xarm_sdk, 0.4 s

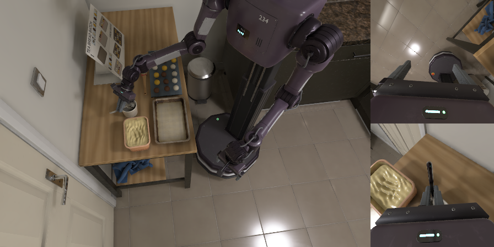R 595 -381 910, 61 9 -78, 15 -99 0, 9. L 423 239 926, 0 0 -100, 0 -100 0, 110. Base. Camera 824 370 2014, -34 -35 -87, -73 68 1
right.set_servo_cartesian([595.3, -380.7, 909.8, -180.0, -38.4, 8.6])
right.set_gripper_position(66)
left.set_servo_cartesian([423.3, 239.5, 925.6, -179.7, 0.2, 0.2])
left.set_gripper_position(850)
base.move(0.0, 0.0, 0.0)

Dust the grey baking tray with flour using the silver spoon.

right.set_servo_cartesian([611.7, -379.5, 927.1, -180.2, -22.7, 8.8])
right.set_gripper_position(0)
left.set_servo_cartesian([423.1, 239.7, 925.6, -179.7, 0.2, 0.2])
